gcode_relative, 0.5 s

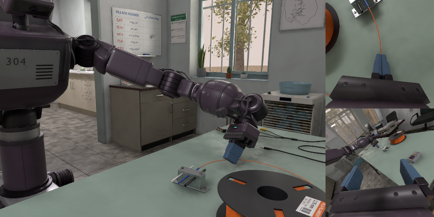R 482 -245 215, 58 81 -7, 76 -57 -33, 94. L 771 341 29, -8 -61 -79, -84 46 -28, 0. Camera 1100 -290 307, -68 71 -19, 72 69 0

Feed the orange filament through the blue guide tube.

T1 G91 G1 X0.0 Y0.1 Z0.0
T2 G91 G1 X-14.5 Y-35.0 Z4.0 A0.4 B-0.1 C11.5 S0.0
